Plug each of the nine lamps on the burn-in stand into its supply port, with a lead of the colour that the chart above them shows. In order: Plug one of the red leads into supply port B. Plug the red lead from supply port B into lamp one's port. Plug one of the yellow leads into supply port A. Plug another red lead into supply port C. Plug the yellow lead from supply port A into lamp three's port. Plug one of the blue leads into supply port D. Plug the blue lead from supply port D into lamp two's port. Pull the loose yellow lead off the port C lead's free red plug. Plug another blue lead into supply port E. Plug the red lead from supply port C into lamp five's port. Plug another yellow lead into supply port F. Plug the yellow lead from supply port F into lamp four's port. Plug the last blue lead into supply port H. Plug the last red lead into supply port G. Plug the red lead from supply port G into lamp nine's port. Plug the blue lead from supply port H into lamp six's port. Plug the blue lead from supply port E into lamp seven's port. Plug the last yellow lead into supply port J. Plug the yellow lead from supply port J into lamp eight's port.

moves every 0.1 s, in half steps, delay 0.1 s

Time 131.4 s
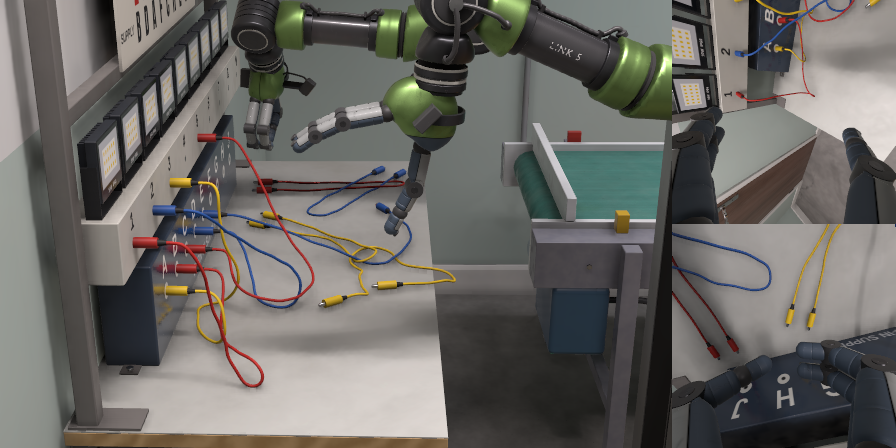C521 R466631668493600498475496403023t500480629i512520630m488520631e551569643 L500595526429570497570571503126t500575645i512426647m488426647e610570530

R494586436500532502500
R495562452502524502500
R499534472
R502514487500506500500
R502502498
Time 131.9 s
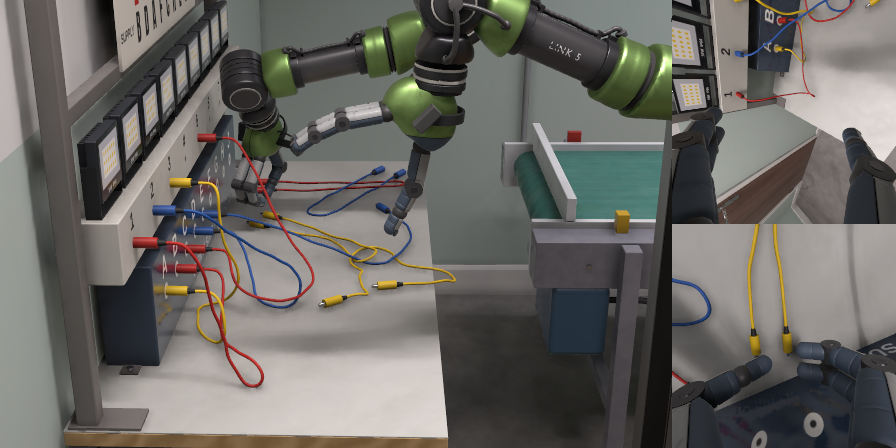C521 R464649655492600501454497411023t500480629i512520630m488520631e543566639 L500595526429570497570571503126t500575645i512426647m488426647e610570530

hold
hold
hold
hold
R500512498502500500500
R499524496504500499500
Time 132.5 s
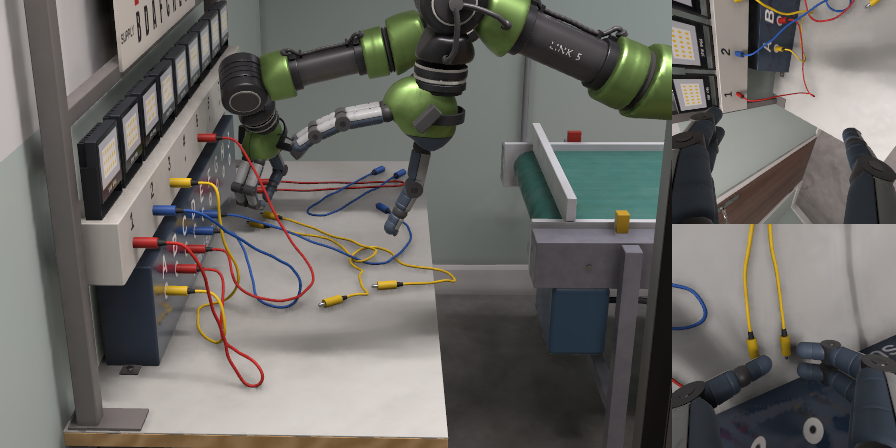C521 R464650655492600500454497411023t500480629i512520630m488520631e542566639 L500595526429570497570571503126t500575645i512426647m488426647e610570530

R499534494
R499536494504498499500
R499532496
R502528498
R502522500
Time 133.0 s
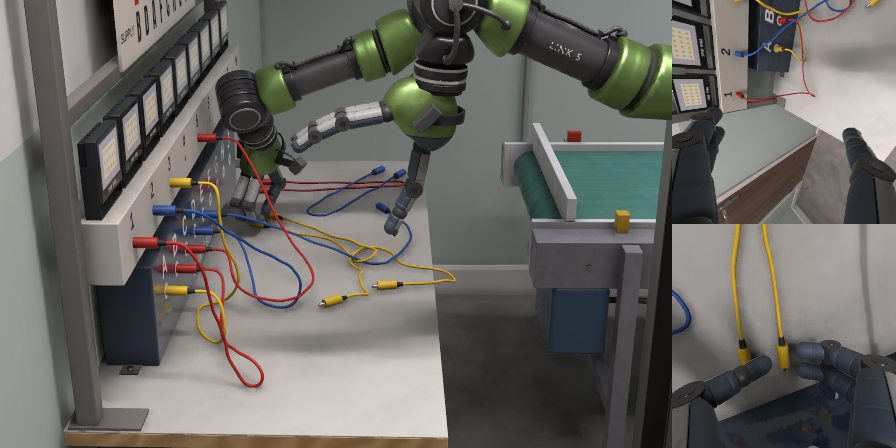C521 R463656654493600503454499411023t500480629i512520630m488520631e537563638 L500595526429570497570571503126t500575645i512426647m488426647e610570530

R502520500t500504500i500496500m500496500
R502516500t500505500i500495500m500495500
R502512500t500505500m500495500
R502510500t500505500i500495500m500495500
R502510498500500500500i500495500m500495500
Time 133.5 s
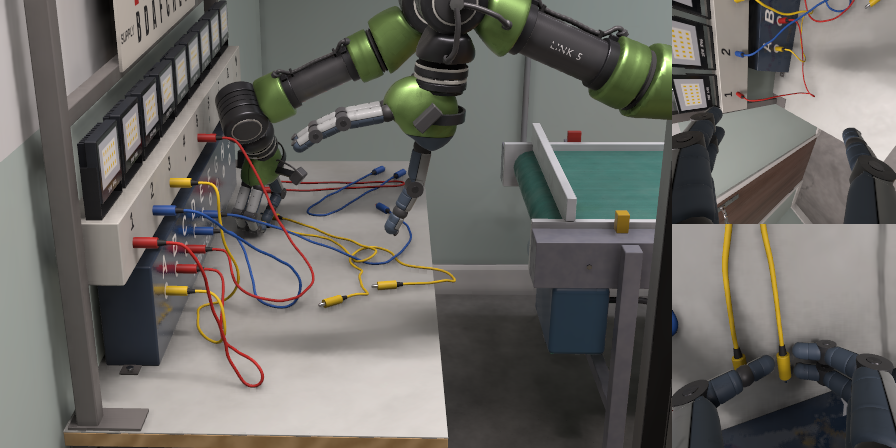C521 R464660655493600503454500411016t500483629i512516630m488516631e534561638 L500595526429570497570571503126t500575645i512426647m488426647e610570530

Rt500504501i500495500m500495500
Rt500504501i500495500m500501500
Ri500495500m500502500
Rt500499501i500501500m500499500
Rt500505497i500496497m500494497
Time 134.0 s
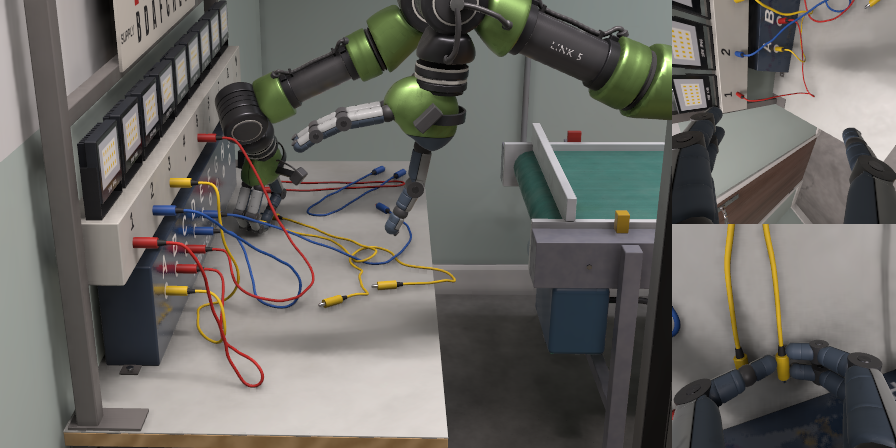C521 R464660655493600504454500411010t500485629i512510631m488513631e533560638 L501595526429570497570571503126t500575645i512426647m488426647e610570530

Rt500511493i500492495m500489495
Rt500516490i500489493m500488493
R502506498t500514492i500490495
hold
hold
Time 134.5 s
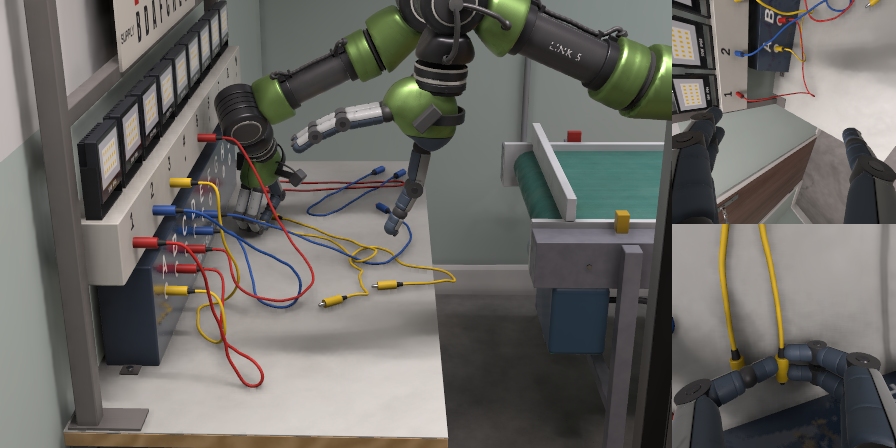C521 R463661654493600504454500411005t500487626i512508628m488509629e533560638 L500595526429570497570571503126t500575645i512426647m488426647e610570530

R502498500
R502492500
R504484497
R505474495500498502500
R507456482500486502500
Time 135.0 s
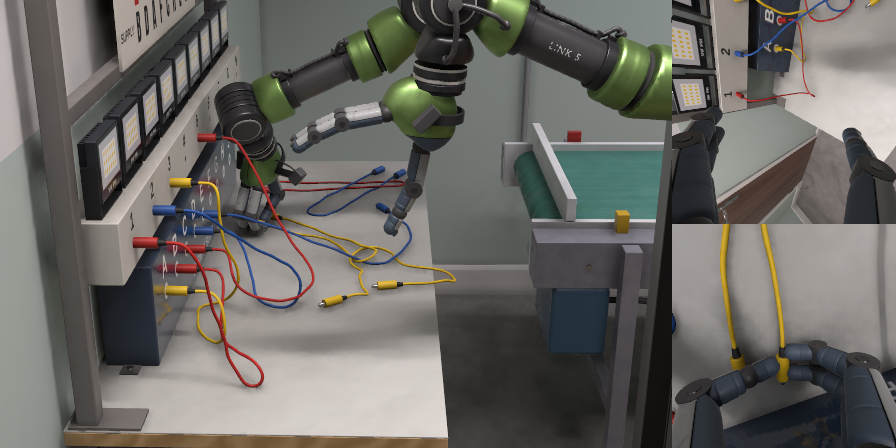C521 R463660654493600503455500411004t500488626i512509630m488509630e534561638 L500595526429570497570571503126t500575645i512426647m488426647e610570530

R506438466499468504500
R504424448497448507500
R498422437495436507500
R481436441495436507500
R462458452497448505500
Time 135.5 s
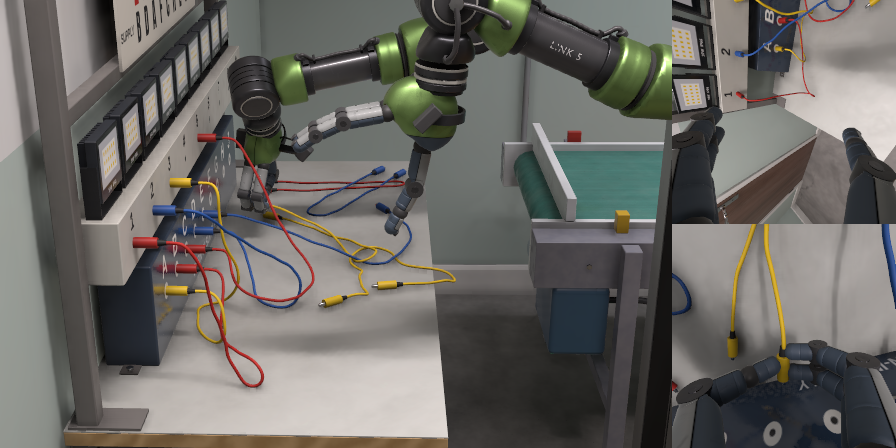C521 R464647646489599499479497402004t500488626i512509630m488510630e549569636 L500595526429570497570571503126t500575645i512426647m488426647e610570530

R454484472496466503500
R455502488498484502500
R471506497
hold
hold
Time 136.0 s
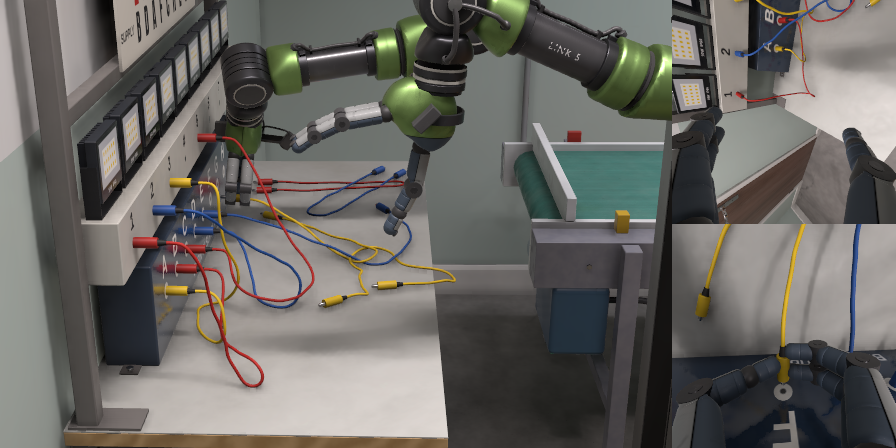C521 R456643640488599495503495400004t500488626i512509630m488510630e547567635 L500595526429570497570571503126t500575645i512426647m488426647e610570530

hold
hold
R494502501
R486506501500500498500
R480504502
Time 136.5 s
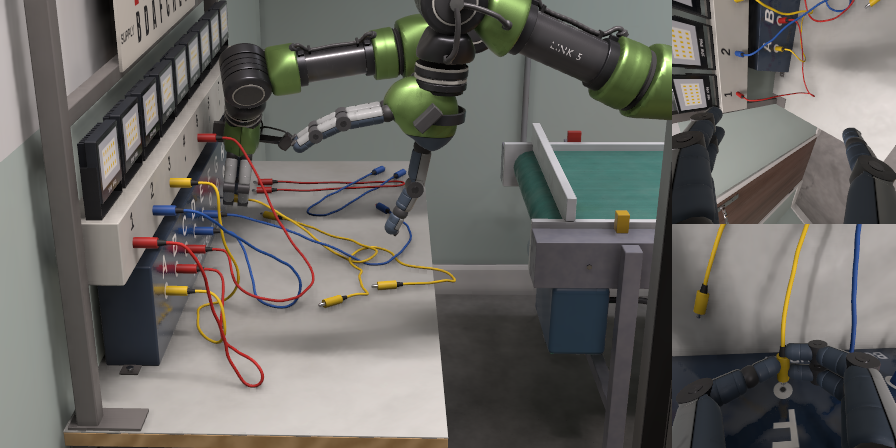C521 R455643640487599495503495400004t500488626i512509630m488510630e546567635 L500595526429570497570571503126t500575645i512426647m488426647e610570530

R480500502
R484496503
R484494503
R482494501
R480494502
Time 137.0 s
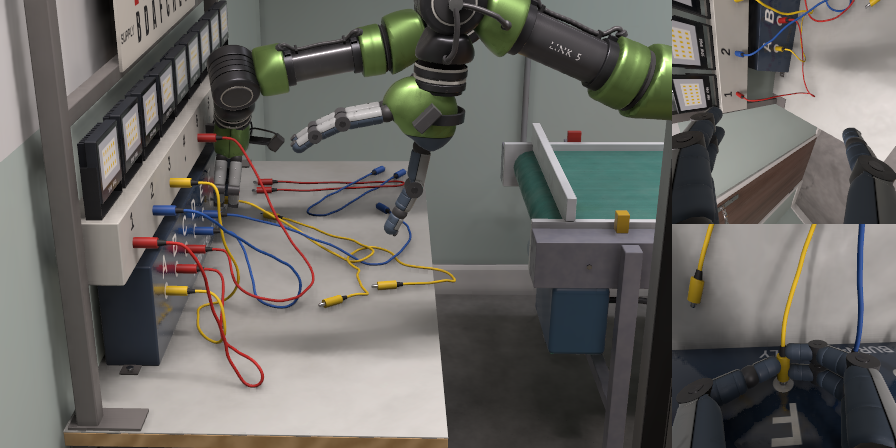C521 R451644640489599495503495400004t500488626i512509630m488510630e541565635 L500595526429570497570571503126t500575645i512426647m488426647e610570530

R482494501
hold
hold
hold
hold
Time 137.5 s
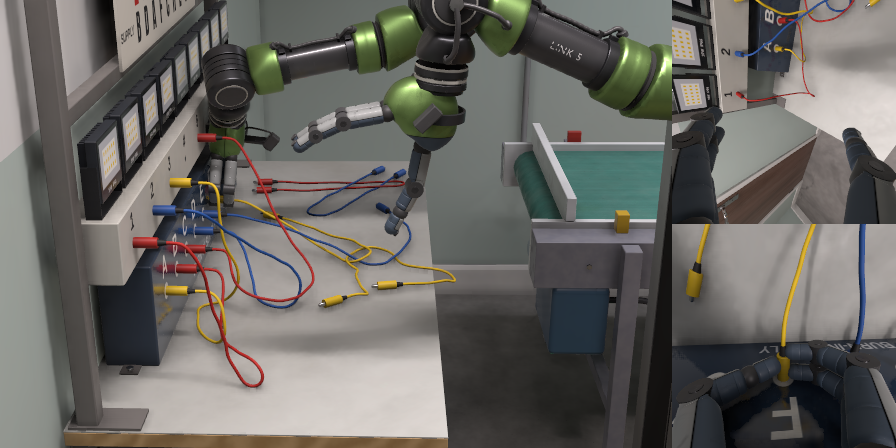C521 R449643640489599495503495400004t500488626i512509630m488510630e539563635 L500595526429570497570571503126t500575645i512426647m488426647e610570530

R498496500t500510494i500490494m500490494
R502496500t500503499i500498497m500498497
R504496499t500494503i500507500m500506500
Rt500491503i500510500m500509500
Rt500491504i500510501m500510501
R504496501t500494502i500506501m500506501
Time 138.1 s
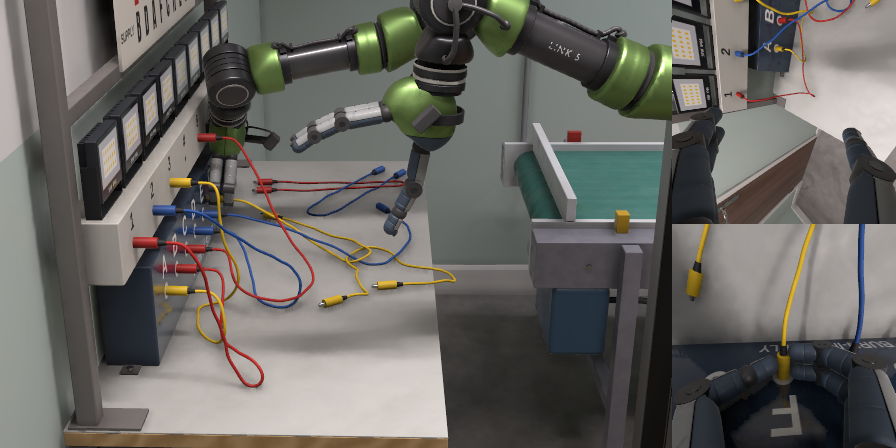C521 R449643640488599495503495400013t500484628i512514630m488514630e540564635 L500595526429570497570571503126t500575645i512426647m488426647e610570530

R512484500t500498501i500502501
R521474504500502500500m500499500
R536472518500512500500t500501500m500499500
R550478537500524498500
R564494567500542498500
